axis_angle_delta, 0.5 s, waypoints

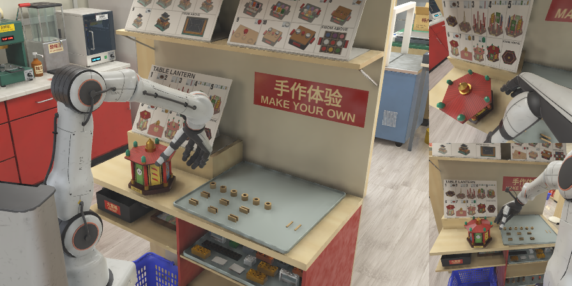R 561 -109 147, -7 57 -82, 90 -33 -30, 136, tips 22 -16 175, 30 147 178, 5 150 178, -17 150 173, -40 147 146. Base. Camera -814 -572 831, 90 21 -39, 22 -97 0

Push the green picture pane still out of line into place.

position: 2.6 4.1 -1.0; rotation: 0.50 0.57 -0.65 19.5; thumb: 0.0 0.0 0.0; index: 0.0 0.2 0.0; middle: 0.0 0.0 0.0; ring: 0.0 0.0 0.0; little: 0.0 -0.1 0.1
base: 0.0 0.0 0.0
